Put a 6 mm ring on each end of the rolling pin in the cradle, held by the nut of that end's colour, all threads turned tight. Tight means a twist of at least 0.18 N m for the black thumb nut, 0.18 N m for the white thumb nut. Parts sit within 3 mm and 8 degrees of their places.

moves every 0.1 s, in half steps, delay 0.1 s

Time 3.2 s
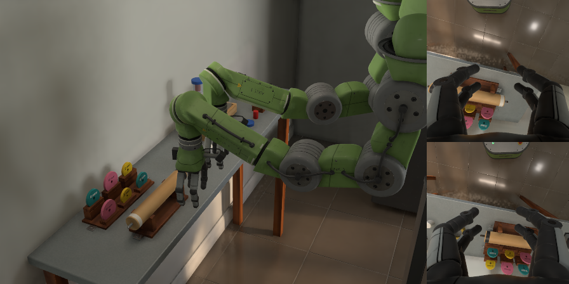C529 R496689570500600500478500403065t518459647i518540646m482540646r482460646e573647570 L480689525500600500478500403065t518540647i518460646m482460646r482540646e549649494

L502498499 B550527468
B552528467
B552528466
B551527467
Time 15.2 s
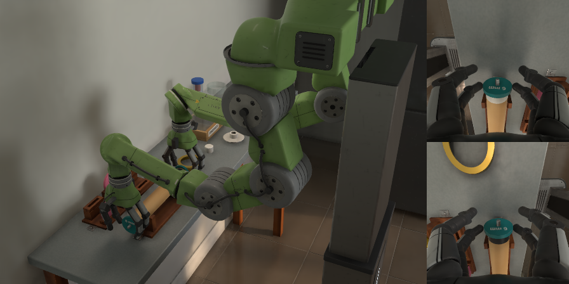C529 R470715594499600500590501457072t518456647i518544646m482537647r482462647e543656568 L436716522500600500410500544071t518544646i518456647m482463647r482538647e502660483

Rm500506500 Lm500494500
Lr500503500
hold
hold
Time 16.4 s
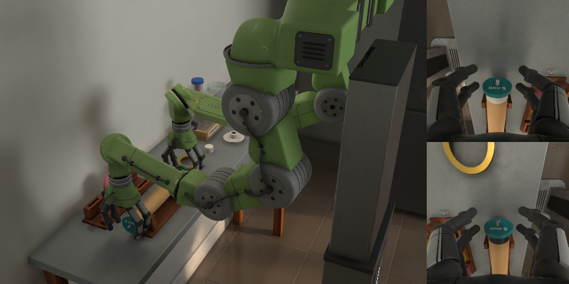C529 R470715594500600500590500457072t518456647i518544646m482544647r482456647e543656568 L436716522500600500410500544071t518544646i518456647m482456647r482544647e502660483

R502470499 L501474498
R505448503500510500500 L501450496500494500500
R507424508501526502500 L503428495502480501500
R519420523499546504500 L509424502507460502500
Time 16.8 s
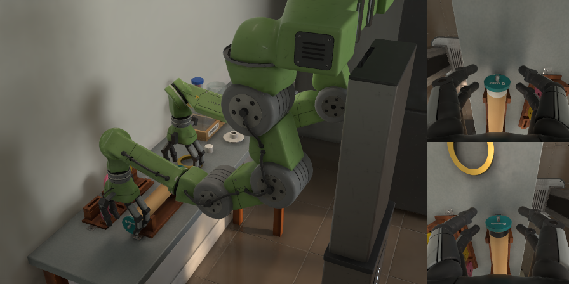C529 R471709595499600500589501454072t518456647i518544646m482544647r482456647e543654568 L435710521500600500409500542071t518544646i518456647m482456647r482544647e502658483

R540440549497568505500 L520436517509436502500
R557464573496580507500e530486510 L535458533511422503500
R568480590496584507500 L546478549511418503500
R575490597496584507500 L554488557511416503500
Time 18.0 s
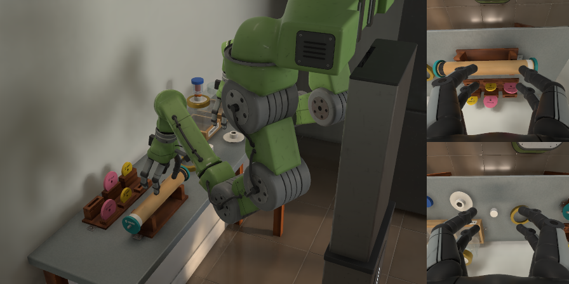C529 R505693641487599505456499410072t518456647i518544646m482544647r482456647e554655576 L458693546481598509454499411072t518544646i518456647m482456647r482544647e511666485

R501498496502500499500
hold
hold
hold
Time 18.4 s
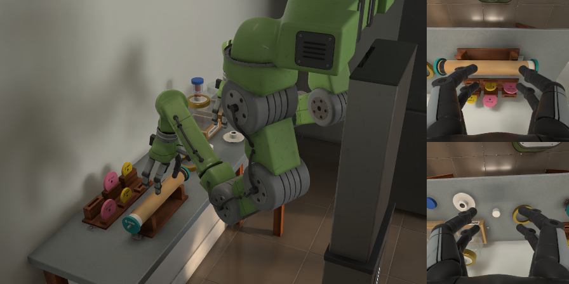C529 R506693641487599506455500411072t518456647i518544646m482544647r482456647e554655576 L459693546481598509455500411072t518544646i518456647m482456647r482544647e511666485

hold
B501496500
B501490500
B502482500
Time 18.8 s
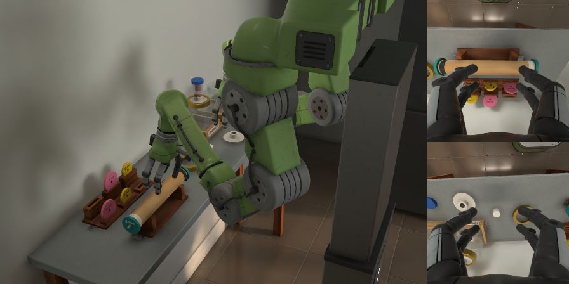C529 R506693642487599507455500411072t518456647i518544646m482544647r482456647e555655578 L459693547481598510455500411072t518544646i518456647m482456647r482544647e512666487

B503475500
R504502507 B504468500
B504462501
B505456501
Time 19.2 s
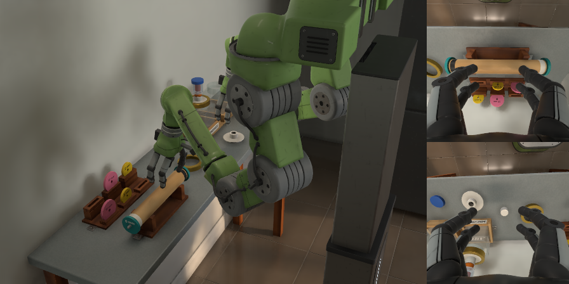C529 R510693653488599507455500411072t518456647i518544646m482544647r482456647e559655591 L463693558481598510455500411072t518544646i518456647m482456647r482544647e517666499

B506451500
B506447500
B506444500
B507441501
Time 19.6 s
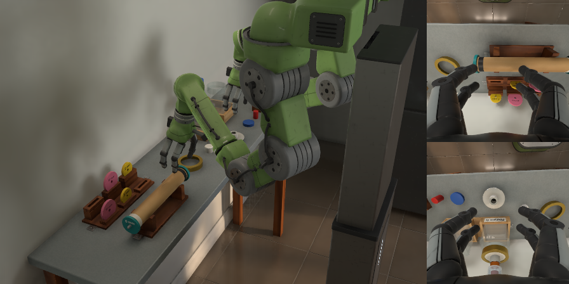C529 R517693674487599507456500410072t518456647i518544646m482544647r482456647e567655612 L470693579481598510455500411072t518544646i518456647m482456647r482544647e525666521

B508439501
B507438500
B507439500
B507440501
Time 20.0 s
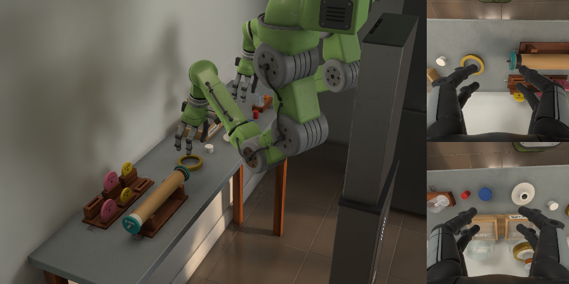C529 R526693700487599506456500410072t518456647i518544646m482544647r482456647e576655638 L479693605481598509455500411072t518544646i518456647m482456647r482544647e534666546

B507441501
B506444500
B506447500
B506452500
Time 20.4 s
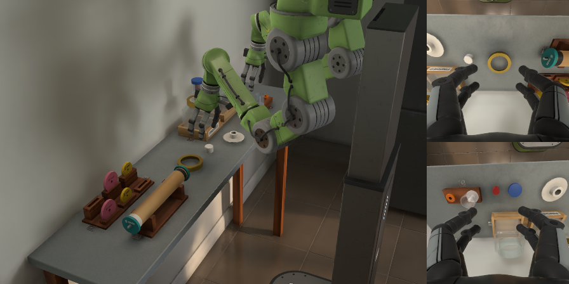C529 R535693724487599506456500410072t518456647i518544646m482544647r482456647e585655661 L488693629481598509455500411072t518544646i518456647m482456647r482544647e542666570

B506456500
B504462500
B503469501
B503476501
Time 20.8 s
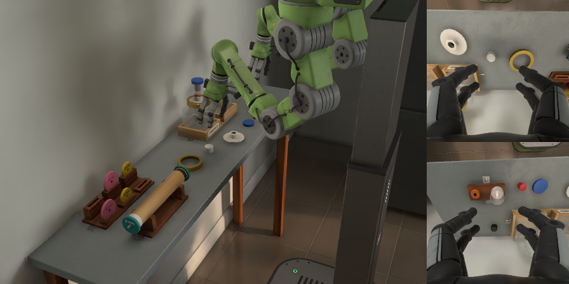C529 R541694742487599506456500410072t518456647i518544646m482544647r482456647e590655678 L494693647481598509455499411072t518544646i518456647m482456647r482544647e548666586

B503482500
B501489500
hold
hold
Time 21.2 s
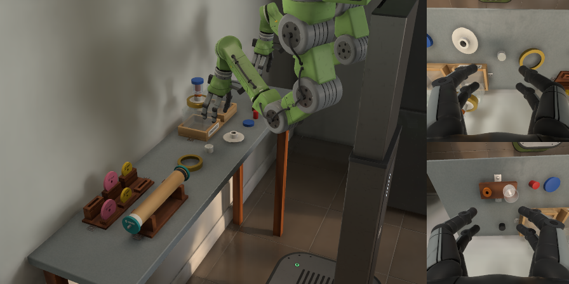C529 R543693748487599506456500410072t518456647i518544646m482544647r482456647e592655682 L496693652481598509455500411072t518544646i518456647m482456647r482544647e550666591

hold
hold
hold
hold
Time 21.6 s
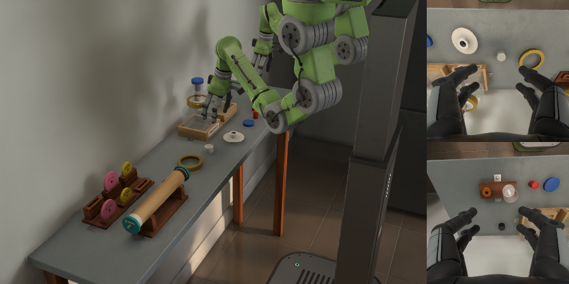C529 R543693747487599506456500410072t518456647i518544646m482544647r482456647e592655683 L496693652481598509455500411072t518544646i518456647m482456647r482544647e550666591

hold
hold
hold
R486500502501496498500t500501500i500499500m500499500r500501500 L494504495499500496500t500499500i500501500m500501500r500499500
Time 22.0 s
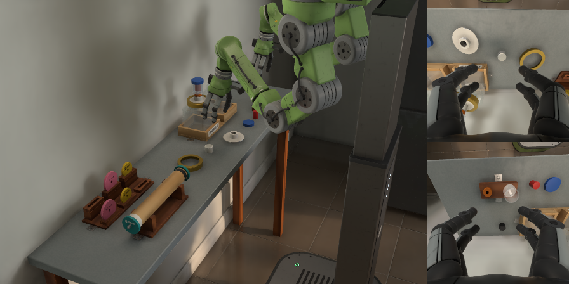C529 R543693748487599506456500410072t518456647i518544646m482544647r482456647e592655683 L496693652481598509455500411072t518544646i518456647m482456647r482544647e550666591

R467504510500492494500t500507500i500493500m500493500r500507500 L489510497495500491500t500493500i500507500m500507500r500494500
R439508520501484489500t500512500i500488500m500488500r500512500 L483518499494500485500t500488500i500512500m500512500r500488500
R417512529502478487500t500512500i500488500m500488500r500512500 L477524501493500483500t500488500i500512500m500512500r500488500
R403514533502476485500t500512500i500488500m500488500r500512500 L475534499493500483500t500488500i500512500m500512500r500488500
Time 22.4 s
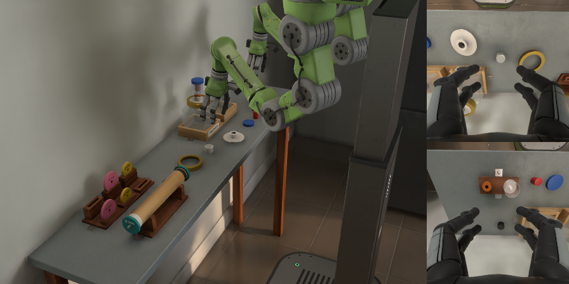C529 R533695751493600506464503407055t518465647i518536646m482536647r482464647e582652691 L494696652489599505455500410055t518535647i518464647m482464647r482536647e545664595

R399514532502474485500t500507500 L479540498493500483500t500496500i500504500m500504500r500495500
R407518530504474486500t500507498i500490498m500489498r500511498 L486544496495500489500t500493498i500511497m500511497r500488497
R419524524505478488500t500502500i500499500m500498500r500502500 L494546495498498494500t500498500i500502500m500503500r500497500
R442536515504484493500t500502500i500498500m500498500r500502500 L499546496t500496500i500504500m500504500r500496500
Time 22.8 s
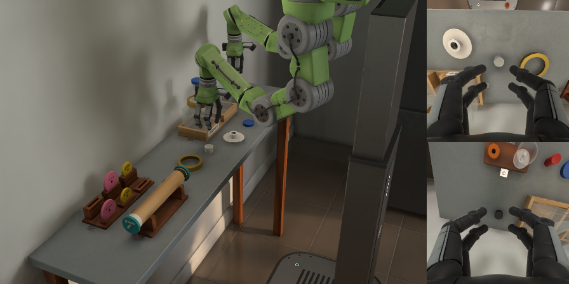C529 R513700759505600506483507402033t518475646i518524646m482524646r482476646e564644703 L489706652500600500455500410034t518525646i518475646m482475646r482525646e541665597

R467550508503490497500t500510498i500486497m500486496r500514496 L501542498500500500500t500492498i500512497m500512497r500488497
R488562503t500501500i500499500m500499500r500501500 L503536497t500499500i500501500m500501500r500499500
R498562501t500504499i500495499m500494499r500506499 L503528497t500496500i500506499m500507499r500493499
R501550498t500496501i500505502m500506502r500494502 L501520498t500503502i500495502m500495502r500505502
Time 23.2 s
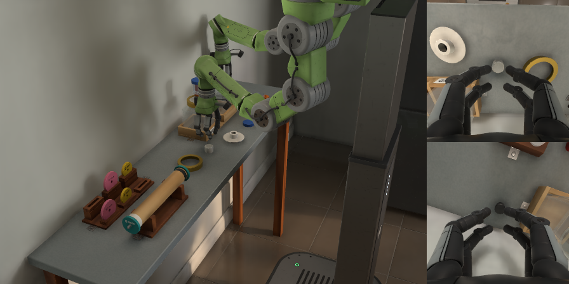C529 R506710761509599507490508401020t518481645i518518645m482517644r482483644e559645705 L489714652501600500456500410022t518520645i518482645m482482645r482518645e541668597

R503532497t500497501 L501514498
R501514498
R501502498
Ri500501500
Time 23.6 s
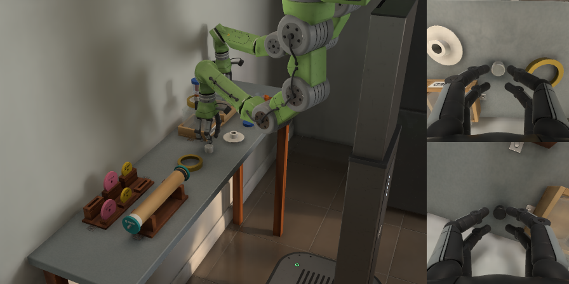C529 R506718761508599507489508401029t518477646i518522646m482522646r482478646e559648705 L490718652500600500456500410029t518523647i518477646m482478646r482522647e542669596

R503498497500500500500
R501500498 L501502498
R499512498500492500500 L501514498
R499526498500486500500 L501526498
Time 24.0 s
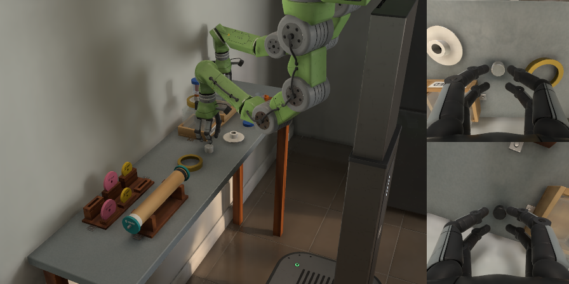C529 R506718761508599507489508401030t518477647i518523646m482522646r482478646e559648705 L490718652500600500456500410030t518523647i518477646m482477647r482522647e542669596

R499532498500488500500 L501532498
R501534498500492500500 L501534498
R501530498 L501530498
R501520498 L501524498
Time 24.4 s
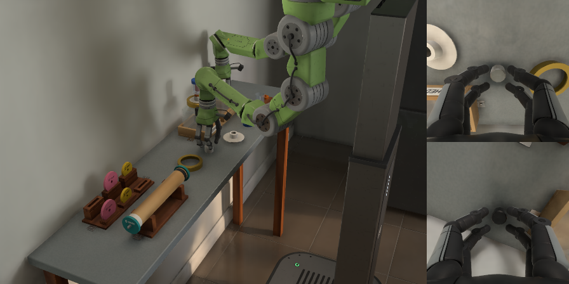C529 R506725761507599508498508400030t518477647i518523646m482522646r482478646e558649706 L490725652500600500456500410030t518523647i518477646m482477647r482522647e542671596

R503510497 L501512498
hold
L501498498
hold
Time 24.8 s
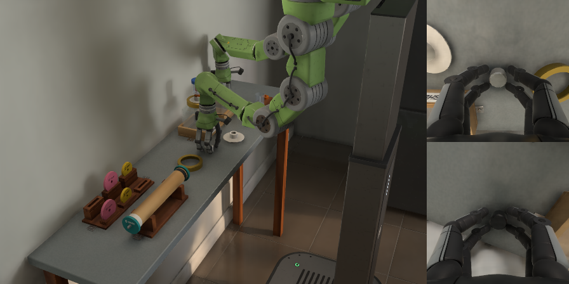C529 R506728761507599508498508400030t518477647i518523646m482522646r482478646e558650706 L490728652500600500456500410030t518523647i518477646m482477647r482522647e542672596

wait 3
L499500496
R501496496
hold
R501498498
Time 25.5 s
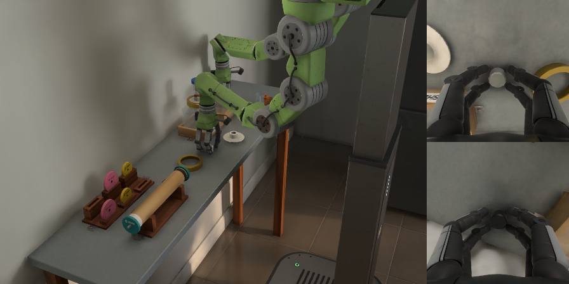C529 R506728761507599508498508400030t518477647i518523646m482522646r482478646e558650706 L489728651500600500456500410030t518523647i518477646m482477647r482522647e542672595

hold
Rt500505500i500495500m500495500r500505500 Lt500494500i500505500m500505500r500494500
Rt500511500i500489500m500490500r500510500 Lt500489500i500511500m500511500r500490500
Rt500503499i500495499m500496499r500505499 Lt500496499i500505499m500505499r500495499
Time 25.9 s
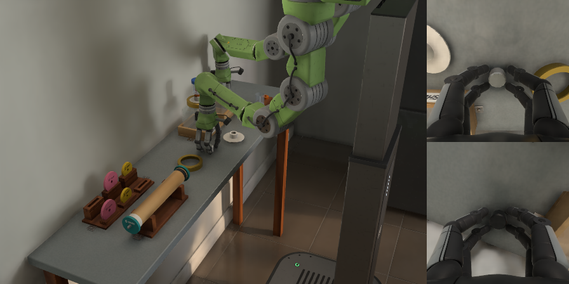C529 R506728761507599508498508400025t518480647i518520647m482520646r482480646e558650706 L489728651500600500456500410024t518520647i518479647m482480647r482520647e542672595

Rt500501500i500499500m500499500r500501500 L501498498t500498500i500501500m500501500r500499500
Rt500503500i500496500m500496500r500504500 Lt500497500i500504500m500503500r500497500
Rt500504499i500495499m500495499r500505499 Lt500495499i500506499m500506499r500494499
Rt500501500i500499500m500499500r500501500 Lt500498500i500501500m500501500r500498500
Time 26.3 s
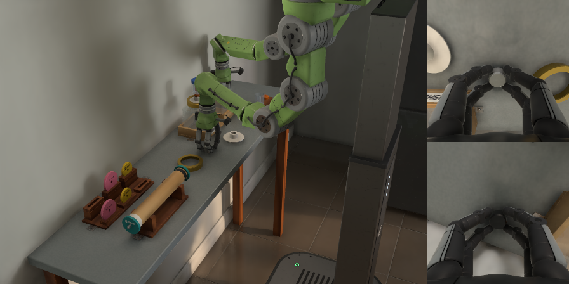C529 R506728761507599508498508400014t518485646i518515647m482515646r482485646e558650706 L489728651500600500456500410013t518514647i518485647m482485647r482515647e542672595

Rt500501500i500499500m500499500r500501500 Lt500499500i500501500m500501500r500499500
Rt500505499i500493498m500493498r500507498 Lt500495498i500507497m500507497r500493497
Rt500510497i500486495m500487495r500514495 Lt500490496i500514495m500514495r500487495
Rt500510495i500484493m500485493r500516493 Lt500490496i500515494m500515494r500485494
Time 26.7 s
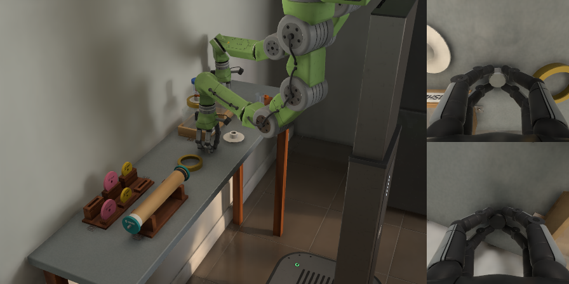C529 R506728761507599508498508400011t518487646i518513646m482513646r482487646e558650706 L489728651500600500456500410010t518512646i518487646m482486646r482513646e542672595

Rt500509496m500486494
R501492498i500486494m500487495r500514494 L501494498i500510496m500510496r500489496
R501480498 L501484498t500494498i500509497m500509497r500491497
R505458496 L501464498t500495498i500507497m500507497r500492497
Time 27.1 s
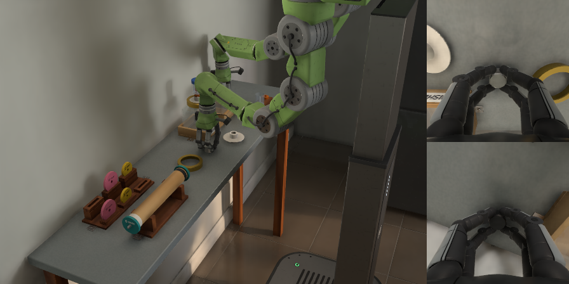C529 R506727761507599508498508400004t519490645i518510645m482510645r482490645e558650706 L489727651500600500456500410004t519510645i518490645m482490645r482510645e542672595

R508430493 L501440498t499496499i500506498m500506498r500493498
R512404490i500488495r500512495 L501416498t499497499i500505498m500505498r500495498
R518388484501502502500t499507498m500489496 L501396496t499498499i500503499m500504499r500496499
R529392471500506506500t499506498i500489496m500490496e532478476 L497396482502500506500t500498499i500502499m500502499r500497499e488478510
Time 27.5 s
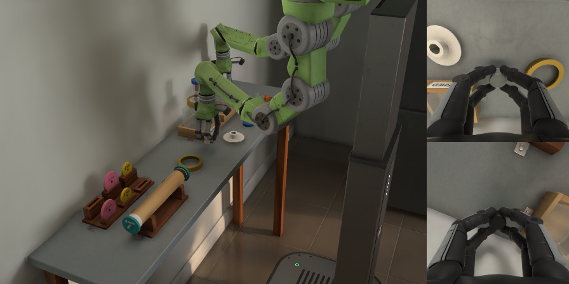C529 R507711760506599508498508400004t519490645i518510645m482510645r482490645e562648702 L489713651500600500456500410005t519510646i518489645m482489646r482511646e541667597

R542410446500512513500r500511496 L491412461505500511500t500499499i500501499m500501499r500498499
R551430420499520519500t499505498i500490496m500491496r500510496 L481434435510500518500i500501500
R556446402499524525500t499504498i500492496m500493497r500508497 L472456406512500528500
R548462388500526529500i500493497m500494497r500507497 L468468391514500531500t499497499i500505498m500506498r500495498
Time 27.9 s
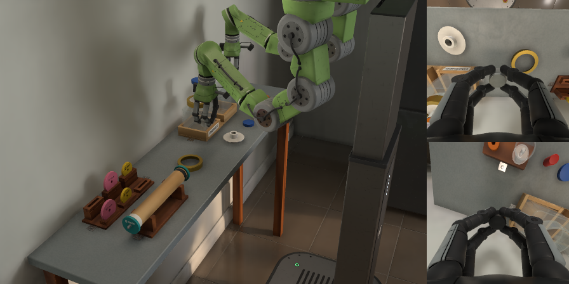C529 R516693747494599510486509401005t519490645i518510646m482510645r482489646e578651688 L486695642489599507456501410007t519511646i518488646m482488646r482511646e546668589

R531480378500526529500t499503499i500494498m500495498r500506498 L468472391514500531500t499495498i500508497m500508497r500493497
R516494376500526527500 L473478408510500528500i500508497m500508497r500492497
R505502377500526527500t499504499i500492497m500493498r500508497 L479486435508500521500t500495498
R502504393499522525500m501494498 L487492464504500513500
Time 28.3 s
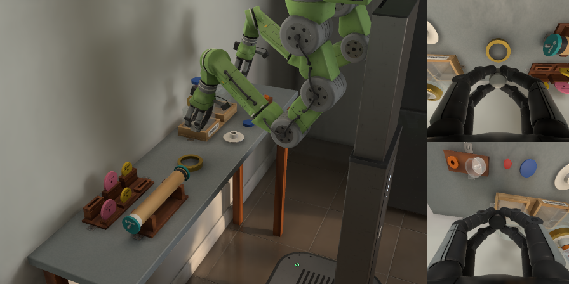C529 R521689724476596514468506406006t519489646i518511646m482510645r482489646e593659674 L479690622469594516455501411005t519510646i518489645m482489645r482511646e555672580

R501504420497516520500i501493497r501507497 L496496487i500506498r500493498
R502502451497508511500t499503499i501495498m501495498r501506498
Rt499502499i501496498m501497498r501505498 Lt499496499m500506498r500494498
Rt499501499i501496499m501497499r501504499 Lt499497499i500505498m500505498r500495498
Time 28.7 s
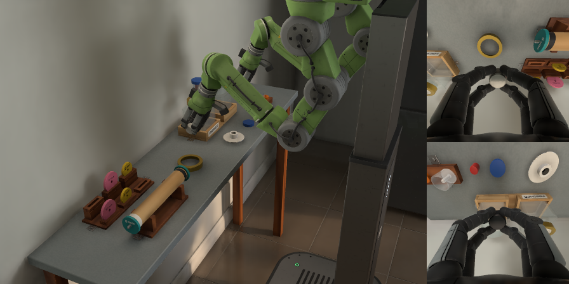C529 R521689707465592518456501410006t519489646i518511646m482510646r482489646e606664665 L477689618464592518455500411005t519510646i518489645m482489645r482511646e558673578

Ri501497499m501498499r501503499
R501500498i501496498m501497499r501504498 Lt500498499i500504499m500504499r500496498
Rt499504499i501494498m501494498r501507497 Li500503499m500503499r500497499 B499502500
Ri501492497m501493497r501508496 Lt500498499i500502499 B498507500
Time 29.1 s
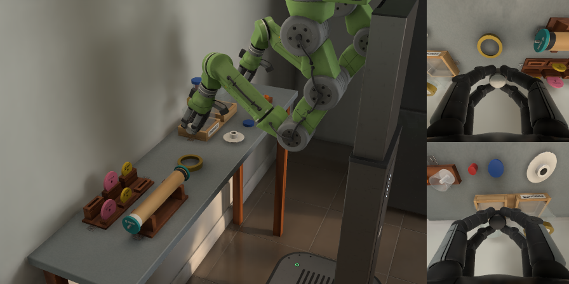C529 R521689707465592517456500410006t519489646i518511646m482511646r482489646e606664665 L477689618464592518455500411005t519510646i518489646m482489646r482511646e558673578

Rt500505498i501491497m501492497r501509496 Lm500503499r500497499 B496515500
Ri501492497m501493497r501508497 B493523500
Rm501494498r501507498 Li500503499 B490531500
Rt499503499i501494497m501495498r501506498 L499500488i500504499m500504499 B488538500
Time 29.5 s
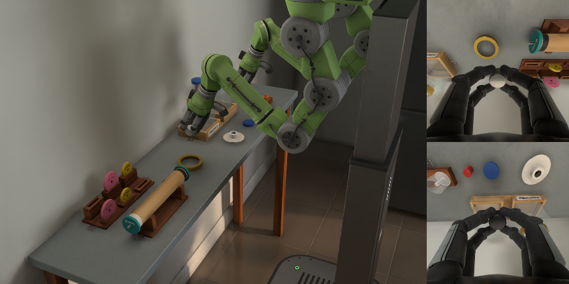C529 R520690701465592517456499410005t519489646i518511646m482510645r482489645e605664659 L476689613464592517455499411006t519510646i518488646m482488646r482511646e557673572

Ri501494498m501495498r501506498 Lr500496498 B487544500
Ri501494498m501495498r501506498 B485549500
Rt499503499i501494498m501495498r501506498 B483554500
Rt499502499i501495498m501496499r501506498 B482558500
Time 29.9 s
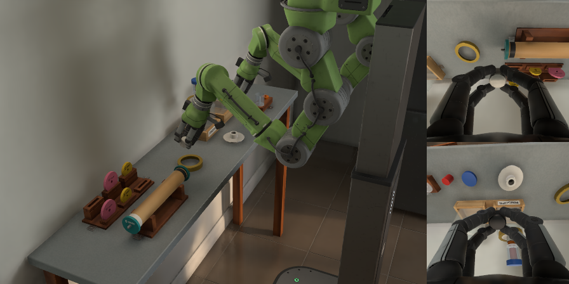C529 R517689681465592517456500410006t519489646i518511646m482510645r482489646e602664639 L473689592464592518455500411006t519510646i518489646m482488646r482511646e554673553

Ri501495498m501496499r501505498 B482561500
Ri501496498m501497499r501505498 B481563500
Ri501496498m501496498r501505498 B480564500
Ri501495498m501496498r501505498 B480564500
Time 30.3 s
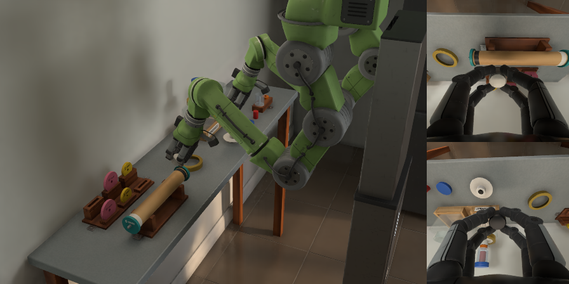C529 R512689650465592517456500410006t519489646i518511646m482511646r482489646e596664604 L468689561464592518455500411006t519510646i518489646m482488646r482511646e548673518

Ri501495498m501495498r501506498 B481563500
Rt499503499i501494498m501495498r501507497 B481562500
Rt499504499i501493498m501494498r501507497 B482559500
Ri501493498m501494498r501507497 B483555500
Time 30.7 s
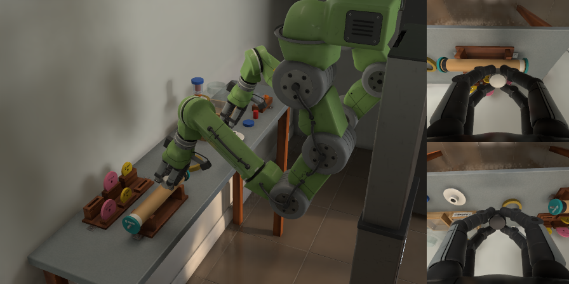C529 R507689621465592517456500410006t519489646i518511646m482511646r482489646e592664576 L463689532464592518455500411006t519510646i518489646m482488646r482511646e544673490

Ri501493498m501494498r501507498 B485550500
Rt499503499i501494498m501495498r501506498 B487545500
Rt499502499i501496498m501497499r501504498 B488538500
Rt499501499i501497498m501498499r501503498 B490531500
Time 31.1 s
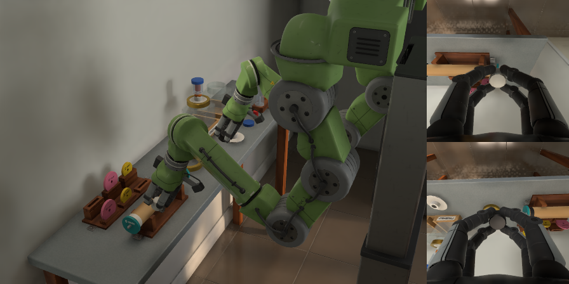C529 R504689601465592518456500410006t519489646i518511646m482511646r482489646e589664560 L460689512464592518455500411006t519510646i518489646m482488646r482511646e541673473

Ri501498499m501499500r501502499 B492524500
Ri501497499m501498499r501503499 L504498505 B495517500
Rt500504499i501493498m501494498r501507498 B497509500
Rt500505498i501491497m501492497r501509497
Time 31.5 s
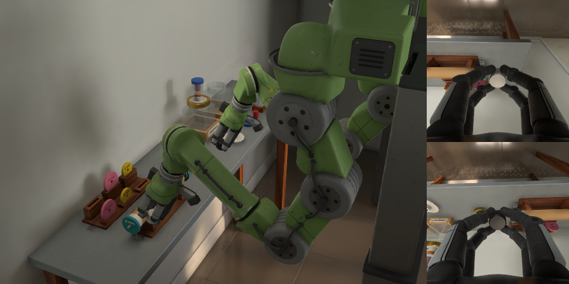C529 R502689589465592518456500410007t518489646i518511646m482511646r482489646e587664548 L459689500464592518455500411006t519510646i518489646m482488646r482511646e539673461

Ri501491497m501492497r501509497
Ri501493497m501494497r501507497
Rt499503499i501494498m501495498r501506498
Rt499502499i501495498m501496498r501505498
